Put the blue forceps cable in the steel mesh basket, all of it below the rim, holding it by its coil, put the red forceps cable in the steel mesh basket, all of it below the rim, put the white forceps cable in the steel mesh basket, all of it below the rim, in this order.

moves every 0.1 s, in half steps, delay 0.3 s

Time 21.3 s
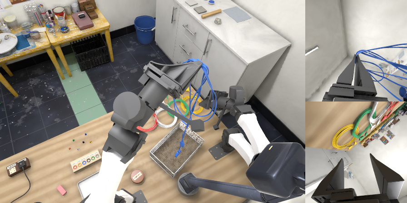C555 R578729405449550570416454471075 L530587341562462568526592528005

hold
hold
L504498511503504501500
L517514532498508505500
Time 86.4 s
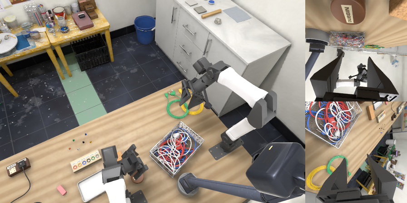C555 R544709386437577488424436486060 L493734326571554545447499585070

hold
hold
hold
hold
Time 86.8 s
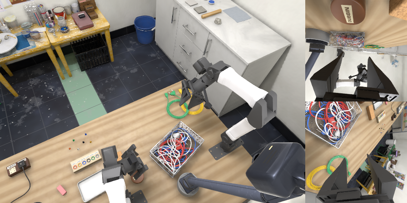C555 R544709386437577488424436486060 L493734326571554545447499585070

done
